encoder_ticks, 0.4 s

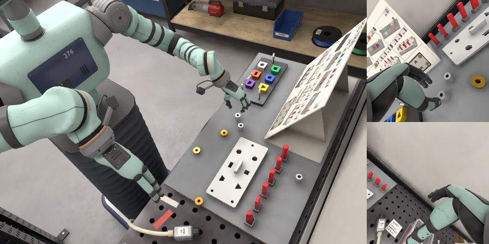R joints 114 57 -93 102 -122 80 -130, 525 -111 367, 0 0 -100, 100 0 0, 81, tips 13 -10 103, 18 89 104, 3 89 105. L joints 8 40 -6 117 51 -98 67, 436 346 86, 0 0 -100, -97 -26 0, 33, tips 13 -17 104, 18 -62 105, 3 -63 105. Torso joints 340. Base. Camera 823 -190 866, -51 38 -78, 75 64 -18
3347,2701,988,3213,658,2958,574,81,13,-10,103,18,89,104,3,89,105,2133,2506,1977,3378,2624,932,2814,33,13,-17,104,18,-62,105,3,-63,105,340,0,0,2048

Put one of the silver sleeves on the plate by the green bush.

3347,2701,989,3212,658,2958,574,81,13,-10,103,18,89,104,3,89,105,2130,2504,1973,3368,2613,950,2805,33,13,-17,104,18,-63,105,3,-63,105,340,0,0,2048
